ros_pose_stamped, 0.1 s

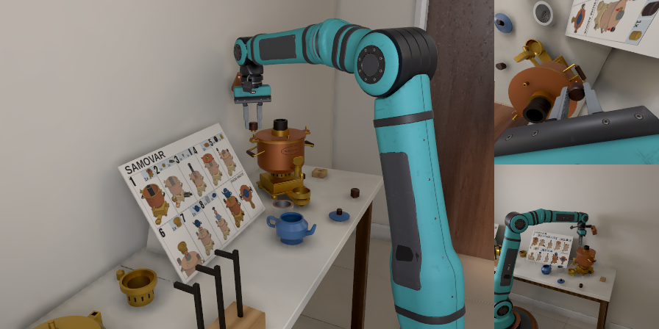R 720 -247 244, 0 0 -100, 70 71 0, 27. Camera -110 721 564, 63 -70 -33, -76 -65 -4
pose: {position: {x: 0.7196, y: -0.2466, z: 0.2438}, orientation: {x: -0.379, y: -0.925, z: 0.000, w: 0.001}}
gripper: {position: 0.0273}

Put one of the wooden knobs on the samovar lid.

pose: {position: {x: 0.7197, y: -0.2470, z: 0.2351}, orientation: {x: -0.379, y: -0.925, z: 0.000, w: -0.003}}
gripper: {position: 0.0234}
